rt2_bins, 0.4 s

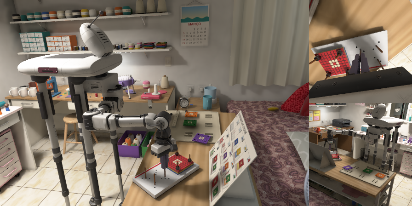R 671 -379 96, 0 -1 -100, -52 -86 0, 5. Base. Camera 923 -1232 723, -30 89 -34, 95 30 -5

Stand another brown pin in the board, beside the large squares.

0 128 128 115 129 128 128 255 128 128 128
